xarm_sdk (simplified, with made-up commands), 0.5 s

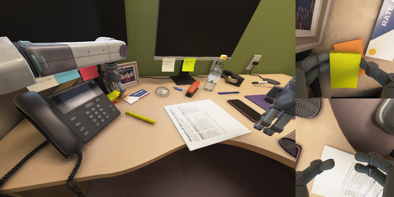R 540 -430 86, 1 0 -100, -57 82 0, 35, tips 0 -27 130, 12 25 130, -12 25 131. L 834 104 21, -1 -2 -100, -63 -77 2, 52, tips 0 34 139, 12 -35 141, -12 -35 141. Head -6 8. Camera 365 -12 341, 79 -11 -60, -9 -99 5
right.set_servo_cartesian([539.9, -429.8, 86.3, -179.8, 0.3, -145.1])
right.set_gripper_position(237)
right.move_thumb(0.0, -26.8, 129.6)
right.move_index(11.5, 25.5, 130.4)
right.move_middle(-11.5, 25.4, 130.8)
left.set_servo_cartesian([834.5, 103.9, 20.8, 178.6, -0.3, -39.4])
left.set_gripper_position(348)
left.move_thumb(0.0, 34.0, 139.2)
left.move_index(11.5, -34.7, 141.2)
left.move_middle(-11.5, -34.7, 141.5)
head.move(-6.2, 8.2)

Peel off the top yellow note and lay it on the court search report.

right.set_servo_cartesian([540.7, -429.5, 86.0, -179.8, 0.2, -145.1])
right.set_gripper_position(238)
right.move_thumb(0.0, -26.7, 129.7)
right.move_index(11.5, 25.6, 130.3)
right.move_middle(-11.5, 26.1, 130.3)
left.set_servo_cartesian([835.5, 103.9, 23.6, 179.4, -0.1, -38.9])
left.set_gripper_position(239)
left.move_thumb(0.0, 22.6, 135.7)
left.move_index(11.5, -25.7, 139.1)
left.move_middle(-11.5, -26.6, 139.5)
